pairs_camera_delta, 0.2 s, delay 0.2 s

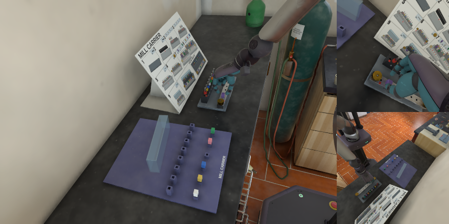R 220 -84 939, 12 72 69, -91 -20 36, 11, tips 15 28 125, 15 65 126, 7 42 72, -10 40 65, -21 39 58. Base. Camera 673, -13 -72 -68

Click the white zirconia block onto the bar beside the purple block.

position x=-40 y=+61 z=-89 rotation rx=-0.3 ry=-1.0 rz=-1.3 grip=-1 thumb thumb_x=+0 thumb_y=+0 thumb_z=+0 index index_x=+0 index_y=+0 index_z=+0 middle middle_x=+0 middle_y=+1 middle_z=+2 ring ring_x=+0 ring_y=+0 ring_z=+1 little little_x=+0 little_y=+0 little_z=+2 | base forward=+0 left=+0 turn_left=+0.0
